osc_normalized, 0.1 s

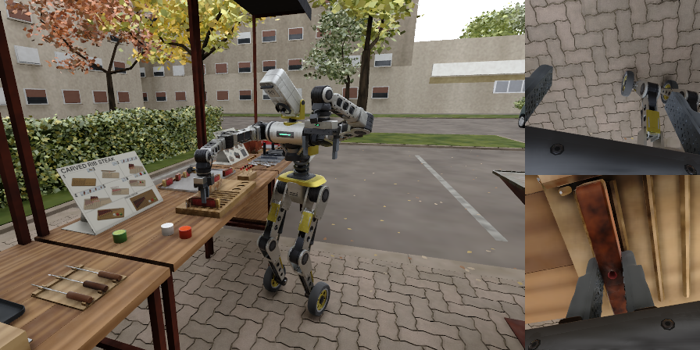R 603 -97 66, 0 0 -100, -92 -40 0, 19. L 465 419 323, 0 0 -100, 0 -100 0, 110. Base. Camera 1381 937 518, -73 -63 -26, -65 76 -1

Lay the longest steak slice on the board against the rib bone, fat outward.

[0.001, -0.004, -0.006, 0.000, 0.000, 0.000, 0.72, 0.000, 0.000, 0.000, 0.000, 0.000, 0.000, -1.00, 0.000, 0.000, 0.000]
